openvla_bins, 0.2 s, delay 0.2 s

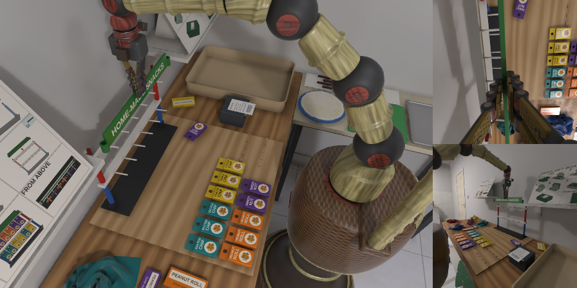R -242 -173 972, -2 65 76, 95 24 -19, 7. Base. Camera 1832, 2 -65 -76

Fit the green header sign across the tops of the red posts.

115 128 134 128 128 128 1 128 128 128
